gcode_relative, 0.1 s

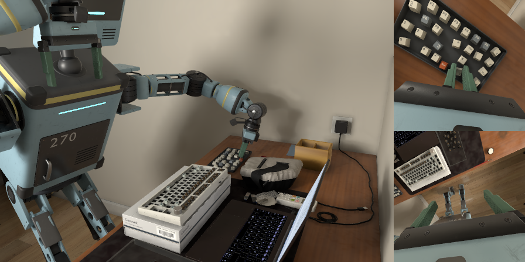R 400 -149 1216, 1 0 -100, 0 -100 0, 110. L 410 604 774, -26 -16 -95, -51 86 -1, 16. Base. Camera 1073 -561 1319, -59 75 -31, 79 61 -2

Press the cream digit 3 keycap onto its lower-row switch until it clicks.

T2 G91 G1 X1.3 Y-6.7 Z12.5 A0.0 B0.0 C-0.5 S13.6
